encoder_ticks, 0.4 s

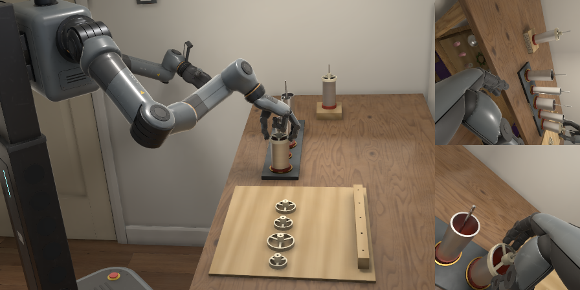R joints 0 55 -15 113 16 -82 76, 518 -433 125, 0 -2 -100, 68 -73 1, 54, tips 17 11 123, 27 81 124, 6 82 125, -14 42 57. L joints 42 34 -49 39 -43 67 -161, 632 95 137, -33 -94 3, -68 26 68, 96, tips 17 13 122, 29 -106 123, 6 -107 125, -18 -107 121. Torso joints 679. Base. Camera -513 -1656 821, 50 76 -41, 81 -58 -8
2049,2672,1876,3333,2225,1109,2914,54,17,11,123,27,81,124,6,82,125,-14,42,57,2528,2430,1491,2487,1562,2809,212,96,17,13,122,29,-106,123,6,-107,125,-18,-107,121,679,0,0,2048

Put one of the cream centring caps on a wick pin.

2058,2689,1917,3374,2262,1057,2893,65,17,5,123,28,88,124,6,89,125,-13,42,59,2527,2430,1491,2487,1562,2809,212,96,17,13,122,29,-106,123,6,-107,125,-18,-107,121,680,0,0,2048
